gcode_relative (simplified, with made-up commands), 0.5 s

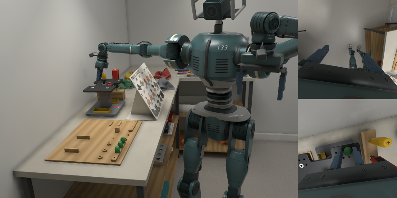R 12 -850 198, 11 -23 -97, -90 -43 0, 33. L 476 325 392, 0 0 -100, 0 -100 0, 110. Base. Camera 1353 554 673, -76 -56 -32, -58 81 -4

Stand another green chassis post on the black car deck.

T1 G91 G1 X-0.1 Y-0.5 Z11.8
